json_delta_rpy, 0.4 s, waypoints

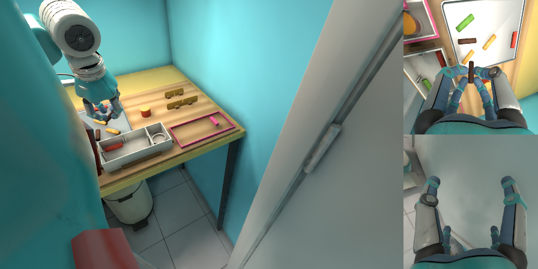R 189 -364 689, 73 16 -66, 38 -91 20, 126, tips 0 -73 123, 72 0 123, 0 72 123, -72 0 123. L 175 517 956, 3 27 -96, -46 86 23, 16, tips 0 14 123, 15 0 123, 0 -15 124, -15 0 123. Base. Head 52 43. Camera 127 65 1236, 45 57 -68, 78 -62 0

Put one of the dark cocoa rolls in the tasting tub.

{"right": {"position": {"x": 0.0, "y": -0.1, "z": -0.1}, "middle": {"middle_x": 0.0, "middle_y": -0.1, "middle_z": 0.0}}, "left": {"position": {"x": 21.1, "y": -53.3, "z": -25.5}, "rotation": {"roll": 0.2, "pitch": -11.3, "yaw": 21.2}, "grip": 0.01, "index": {"index_x": -0.1, "index_y": 0.0, "index_z": 0.0}, "middle": {"middle_x": 0.0, "middle_y": 6.0, "middle_z": -3.0}, "ring": {"ring_x": 6.0, "ring_y": 0.0, "ring_z": -3.0}}, "base": {"forward": 0.2, "left": 0.0, "turn_left": 0.0}, "head": {"pan": -0.1, "tilt": -0.1}}
